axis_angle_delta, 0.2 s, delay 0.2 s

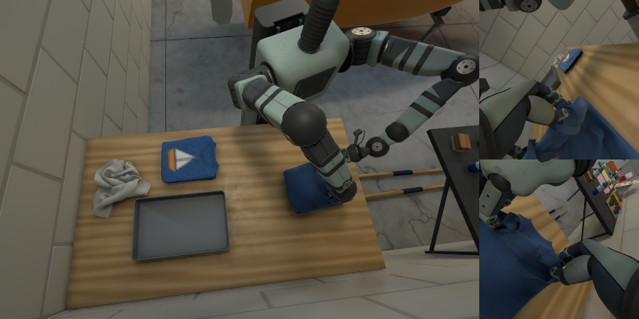R 467 -38 139, -7 -23 -97, 29 92 -24, 2, tips 14 35 103, 18 50 105, 4 50 105, -10 46 102. L 336 -6 140, -9 -26 -96, 33 90 -28, 4, tips 13 -33 103, 17 -50 105, 3 -50 105, -10 -46 102. Base. Camera 465 -449 982, -30 18 -94, 44 90 3

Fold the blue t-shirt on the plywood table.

right position: 0.9 3.1 -3.0; rotation: -0.96 0.26 -0.01 2.0; gripper: 0.0; thumb: 0.0 1.1 -0.4; index: 0.0 -0.9 -0.3; middle: 0.0 -0.3 -0.1; ring: 0.0 0.0 0.0
left position: 0.8 3.0 -3.1; rotation: -0.84 0.54 0.00 1.4; gripper: 0.0; thumb: 0.2 -1.3 -0.5; index: 0.0 0.9 -0.3; middle: 0.0 0.4 -0.1; ring: 0.0 0.1 0.0
base: 0.0 0.0 0.0
